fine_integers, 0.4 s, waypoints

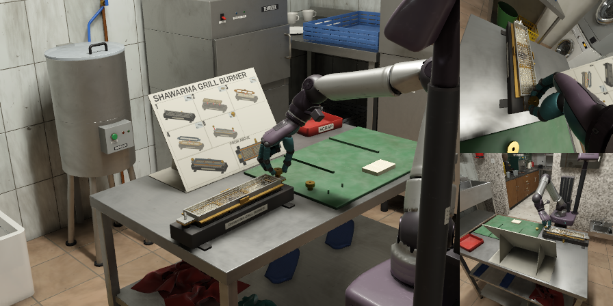R 537 3 93, 0 -1 -100, 45 89 -1, 18, tips 15 29 124, 24 62 124, 6 63 124, -10 42 56, -22 42 51. Base. Camera -659 1035 751, 75 -55 -36, -60 -80 -5
53728,277,9260,7273,30509,-212,1845,1464,2914,12423,2374,6180,12448,632,6338,12420,-1042,4183,5597,-2195,4192,5108,0,0,0

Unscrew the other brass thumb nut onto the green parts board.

53883,196,9213,-4034,31134,63,371,1540,3814,12127,2280,5915,12370,637,6130,12327,-1065,4206,5585,-2151,4191,5090,14,7,1
